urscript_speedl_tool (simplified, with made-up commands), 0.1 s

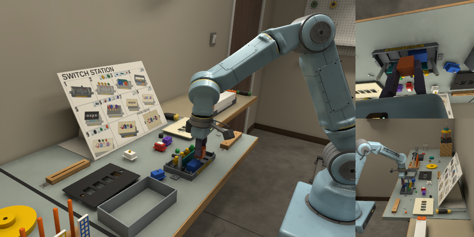R 82 367 719, 0 100 0, -45 0 -89, 29. Camera 437, 2 34 94, 100 -5 0

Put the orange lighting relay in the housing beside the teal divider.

speedl(in_tool([-0.014, -0.108, 0.090, -0.04, -0.02, 0.14]), a=5)
rq_move(255)
